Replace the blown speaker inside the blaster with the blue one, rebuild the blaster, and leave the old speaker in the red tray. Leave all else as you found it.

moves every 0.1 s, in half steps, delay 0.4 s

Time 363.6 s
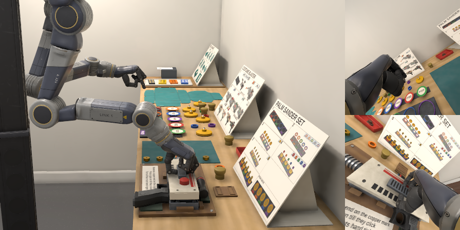C516 R509642572501600502600499506012t518528607i518564608m506545563r490543556l478542551e406590575 L470600714564576503424564496000t521456580i517452625m506456574r490460566l478461559e375587651

hold
R498500500t500509496i501491495
Rt500503499i500497499
Rt500499500i500501500
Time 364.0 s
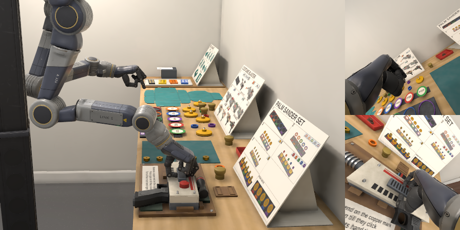C516 R509644573501600502600499506012t517528607i517565608m506545563r490543556l478542551e406590575 L470600714564576503424564496000t521456580i517452625m506456574r490460566l478461559e375587651

Rt500497500i500502500
Rt500496500i500503500
Rt500495500i500504500
Ri499506500m500499505r500498504l500498504
Rt499499500i499506500m500498507l500499503
Ri499505499m500499508r500498507l501498506
Rm500500506
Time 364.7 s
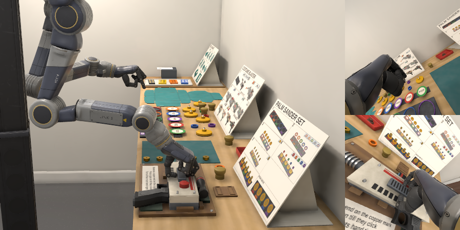C516 R509644573501600502600499506017t517524607i518567608m506545563r490543556l478542551e406590575 L470600714564576503424564496000t521456580i517452625m506456574r490460566l478461559e375587651

Ri500500499m500500504r500500502l500500503
R500490498i500498500m500500503r500500502l500500502
R500480498r500500502l500500502
R498470500l501499502
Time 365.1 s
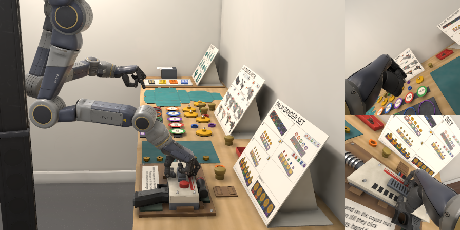C516 R509644573501600502600499506021t517523607i517574607m506543572r490541563l479540557e406590575 L470600714564576503424564496000t521456580i517452625m506456574r490460566l478461559e375587651

R498464500i500499500r500500502
R498466500
R498470500r500499501
R498482500
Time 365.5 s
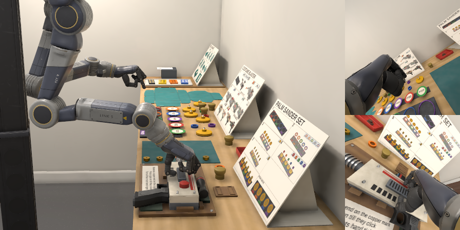C516 R510640572501600502600499506020t516523607i517572607m506543574r490541564l478539559e406590575 L470600714564576503424564496000t521456580i517452625m506456574r490460566l478461559e375587651

hold
hold
Ri500500501
Rt501498503i500503506m500500504
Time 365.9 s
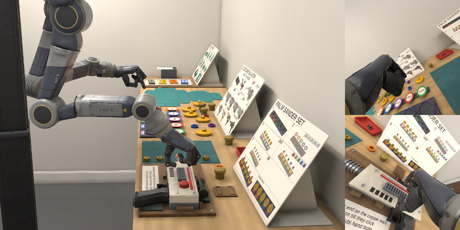C516 R509634573501600502600499506019t516523607i517571607m506543574r490540566l479539559e406590575 L470600714564576503424564496000t521456580i517452625m506456574r490460566l478461559e375587651

Rt501489513i501514515m499504522
Rt501476517i503526516m498527543
Rt499469512i505528510m499552545
Rt500476504i505517503m500557528
Rt498488500i504507500m502537508
Rt498495499i503503499m502518500
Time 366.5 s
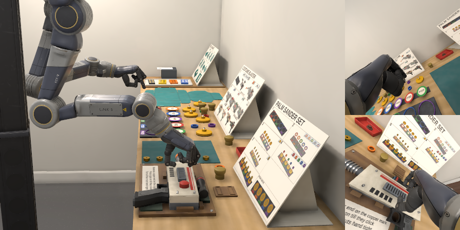C516 R509634573501600502600499506030t517517615i517580619m506544587r490540566l479539559e406590575 L470600714564576503424564496000t521456580i517452625m506456574r490460566l478461559e375587651

Rm501507500
Rt499502500i501500500m500499500
R500490508500498500500t500513501i500489501m500487500
R502476524500492500500t500516501i500484501m500488500
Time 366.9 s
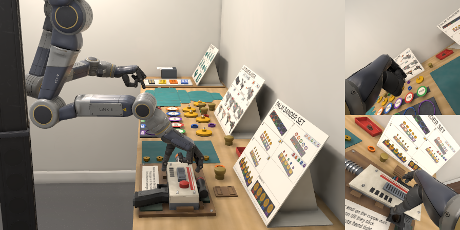C516 R509634573501600502600499506096t516489623i523604625m506601625r490540566l479539559e406590575 L470600714564576503424564496000t521456580i517452625m506456574r490460566l478461559e375587651

R508476556500482500500t500515500m500487500
R514486590500472500500t500513500i500489500m500488500
R518494612498462500500t500515500i500488500m500488500
R520498616498456500500t500515500i500488500m500488500
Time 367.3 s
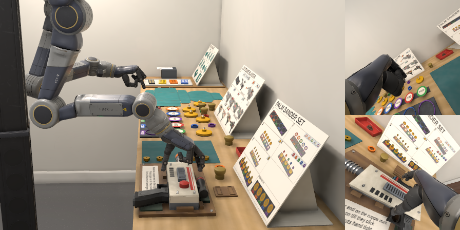C516 R510632574501600502600499507087t515496624i524598626m506597625r490540566l479539559e407590575 L470600714564576503424564496000t521456580i517452625m506456574r490460566l478461559e375587651

R520500618500452500500t500512500i500488500m500488500
R518500618500450500500t500499500i500499500m500499500
R516500618500448500500t501505499i500497499m500497499r500500499l500500499
R518500616500448500500t500501500i500496500m500496500r500500501l500500501
